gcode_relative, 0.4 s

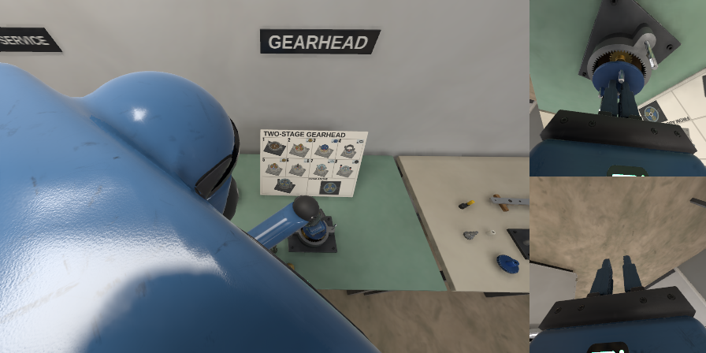R 332 -655 92, 18 -31 -93, 98 16 14, 22. L 390 157 94, 32 -11 -94, 31 95 0, 9. Base. Head 52 57. Camera 73 55 852, 34 43 -84, 79 -61 0

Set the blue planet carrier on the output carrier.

T2 G91 G1 X-0.4 Y0.0 Z-4.3 A0.2 B0.0 C2.7 S0.2
